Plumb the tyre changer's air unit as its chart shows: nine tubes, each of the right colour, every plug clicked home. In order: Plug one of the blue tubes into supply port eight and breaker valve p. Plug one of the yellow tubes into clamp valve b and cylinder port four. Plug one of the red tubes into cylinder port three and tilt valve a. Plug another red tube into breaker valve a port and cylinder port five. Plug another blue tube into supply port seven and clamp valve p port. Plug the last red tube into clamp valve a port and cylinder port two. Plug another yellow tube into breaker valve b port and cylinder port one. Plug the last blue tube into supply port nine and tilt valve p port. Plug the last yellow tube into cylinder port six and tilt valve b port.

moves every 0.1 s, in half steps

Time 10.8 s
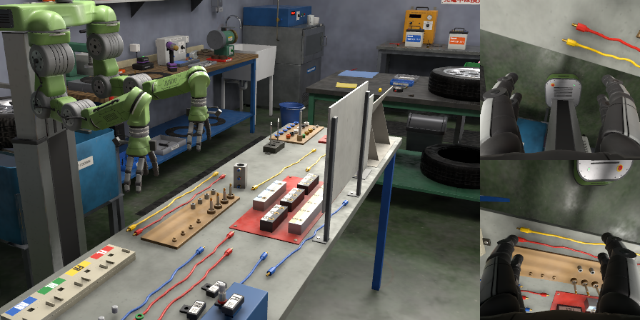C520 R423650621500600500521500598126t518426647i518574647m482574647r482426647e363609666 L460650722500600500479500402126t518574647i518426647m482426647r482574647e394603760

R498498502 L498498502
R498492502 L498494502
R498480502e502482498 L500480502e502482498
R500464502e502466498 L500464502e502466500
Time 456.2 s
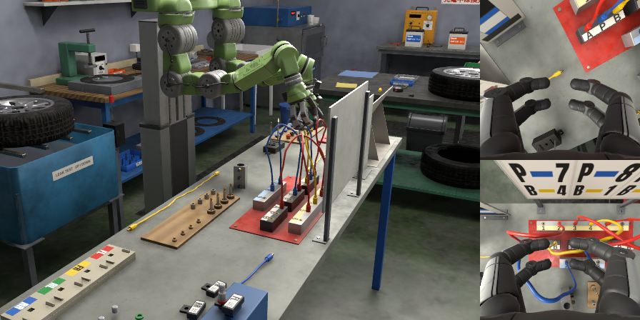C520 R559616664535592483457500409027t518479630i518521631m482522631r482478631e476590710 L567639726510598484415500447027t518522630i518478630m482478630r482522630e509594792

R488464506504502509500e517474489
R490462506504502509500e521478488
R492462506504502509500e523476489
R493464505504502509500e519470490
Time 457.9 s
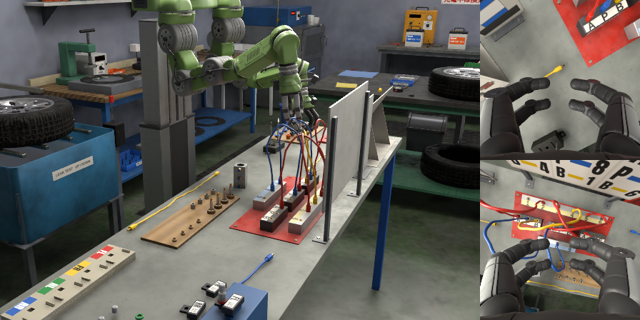C520 R545606644517598497480500402027t518479630i518521631m482522631r482478631e481574692 L564643732513597479414500449027t518522630i518478630m482478630r482522630e503599800

R449506417501464513500 L485516531495504497500
R448510429499466514500 L487514532495504497500
R447514443497468516500 L487514532495504497500
R444522465496468520500 L485512531495506497500
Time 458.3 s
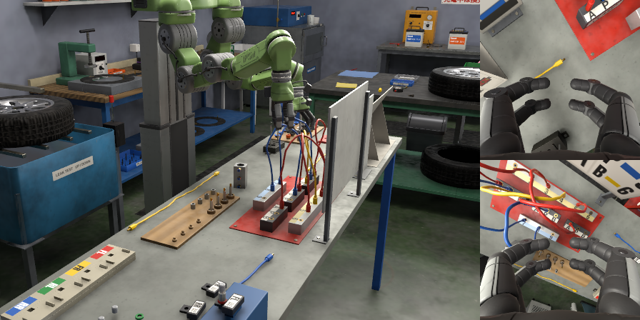C520 R533609626506600502509501400027t518479630i518521631m482522631r482478631e482570681 L561647739515595474412500452027t518522630i518478630m482478630r482522630e497602807

R442530485495468521500e492512500 L484512533495506497500
R441538509493470521500 L486510534494508499500
R440544532493472523500e479536540 L488508534494508499500
R440550550490472525500e472540559 L489504530495510497500
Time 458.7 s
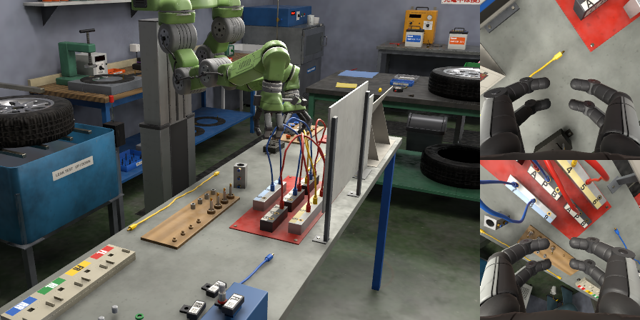C520 R520617625490599497531500405027t518479630i518521631m482522631r482478631e478575685 L558649745515594469410500457027t518522630i518478630m482478630r482522630e491604813

R439554564490472525500e465548572 L490500525497510497500
R437558570490474525500 L493498521498512500500
R439558570488474526500 L496492518498512500500
R445556570486474526500 L499490512498512500500
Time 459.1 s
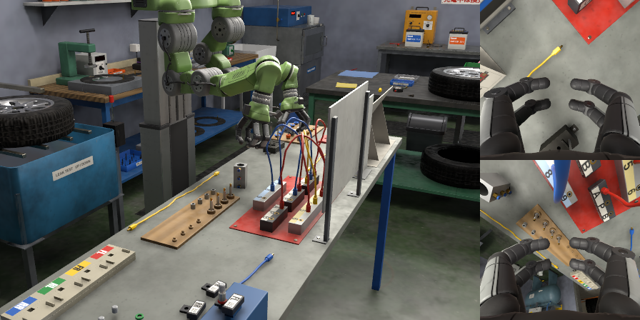C520 R506629639475596485550500414027t518479630i518521631m482522631r482478631e469588701 L557648749513593466407500464027t518522630i518478630m482478630r482522630e488604816

R451554571487474524500 L502488511500512500500
R466550568487474522500 L504488511502512500500
R479546567485474521500 L503488513504512501500
R493542566483472519500 L503490515504512501500
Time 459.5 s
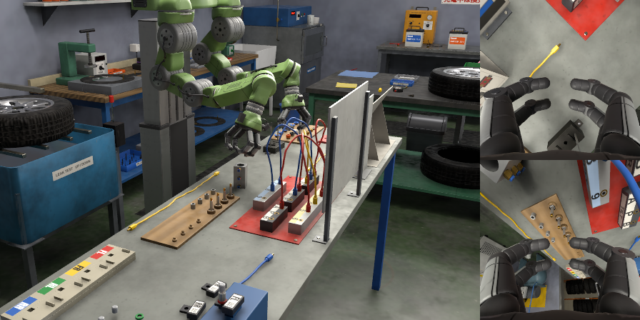C520 R498640652465588469567500425027t518479630i518521631m482522631r482478631e459601716 L557646751510593466404500473027t518522630i518478630m482478630r482522630e489603815

R504538566484470517500 L505492515506510501500
R514534565484470517500 L507494516506510501500
R523530563484470515500 L506494518508508502500
R533528563483470513500 L506494518508508502500
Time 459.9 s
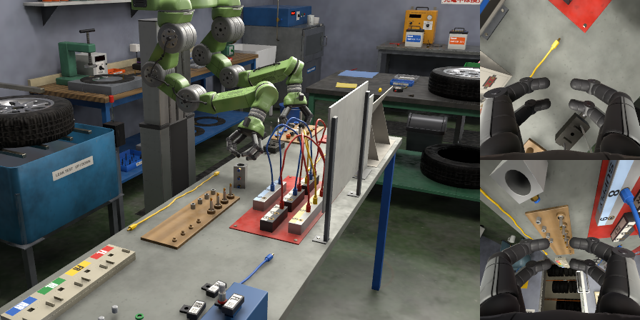C520 R501647665464579450582500442027t518479630i518521631m482522631r482478631e453608725 L559645755507595469402500480027t518522630i518478630m482478630r482522630e491602814

R537526562483470511500 L508496518510508502500
R539526562483470511500 L508498518510506502500
R544524561482470508500 L508498518510506502500
R544524561480470506500 L508498520510506502500
